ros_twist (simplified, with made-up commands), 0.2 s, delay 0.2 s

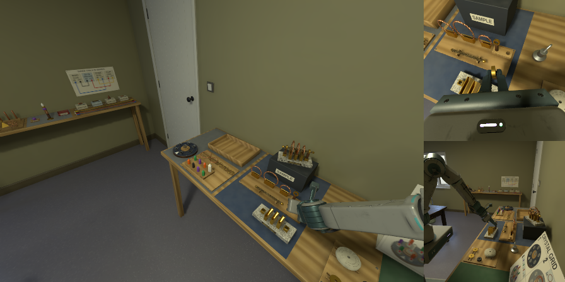R 553 187 135, 66 20 -73, 29 -96 0, 11. Base. Camera -6 206 728, 66 53 -53, 62 -78 0

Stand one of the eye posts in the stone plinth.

twist: {linear: {x: -0.085, y: 0.012, z: -0.015}, angular: {x: 0.01, y: -0.01, z: -0.68}}
gripper: {position: 0.000}
cmd_vel: {linear: {x: 0.000, y: 0.000}, angular: {z: 0.00}}
